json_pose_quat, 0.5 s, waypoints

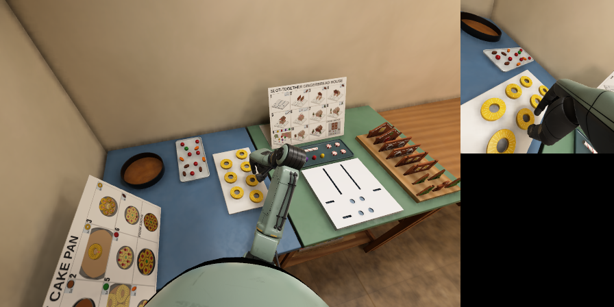R 622 -70 81, 0 0 -100, 87 48 0, 12, tips 19 34 149, 21 78 150, 8 52 90, -13 48 79. Base. Camera 109 6 777, 67 5 -74, 7 -100 0
{"arm": {"position": [0.622, -0.070, 0.081], "rotation": [0.001, 0.508, 0.862, -0.001], "gripper": 0.012, "thumb": [0.019, 0.034, 0.149], "index": [0.021, 0.078, 0.150], "middle": [0.008, 0.052, 0.090], "ring": [-0.013, 0.048, 0.079]}, "base": [0.000, 0.000, 0.000]}

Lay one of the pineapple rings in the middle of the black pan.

{"arm": {"position": [0.620, -0.066, 0.026], "thumb": [0.019, 0.034, 0.148], "index": [0.020, 0.078, 0.150], "middle": [0.008, 0.053, 0.090], "ring": [-0.014, 0.049, 0.080]}}
